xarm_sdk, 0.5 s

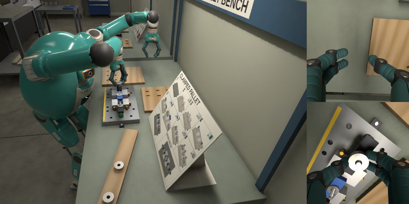R 304 69 89, 0 1 -100, 44 90 1, 26, tips 0 -22 145, 12 21 146, -12 20 146. L 418 345 175, -1 0 -100, -90 -44 1, 36, tips 0 28 146, 12 -26 146, -12 -26 147. Base. Camera 769 -869 663, -21 80 -56, 96 28 3
right.set_servo_cartesian([304.4, 69.3, 89.3, 179.4, -0.1, 154.2])
right.set_gripper_position(176)
right.move_thumb(0.0, -22.4, 144.9)
right.move_index(11.5, 21.1, 146.4)
right.move_middle(-11.5, 20.5, 146.4)
left.set_servo_cartesian([418.1, 345.2, 175.4, 179.4, 0.2, -63.6])
left.set_gripper_position(243)
left.move_thumb(0.0, 27.5, 146.1)
left.move_index(11.5, -25.7, 146.3)
left.move_middle(-11.5, -25.6, 146.9)
base.move(0.0, 0.0, 0.0)

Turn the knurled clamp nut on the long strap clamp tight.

right.set_servo_cartesian([303.0, 68.7, 90.3, 179.7, -0.4, 122.4])
right.set_gripper_position(75)
right.move_thumb(0.0, 0.4, 135.4)
right.move_index(11.5, 2.8, 139.7)
right.move_middle(-11.5, 3.5, 139.6)
left.set_servo_cartesian([418.1, 344.9, 175.9, 179.5, 0.2, -63.6])
left.set_gripper_position(248)
left.move_thumb(0.0, 27.7, 146.0)
left.move_index(11.5, -25.8, 146.3)
left.move_middle(-11.5, -25.7, 146.9)
base.move(-0.1, -0.1, 0.0)
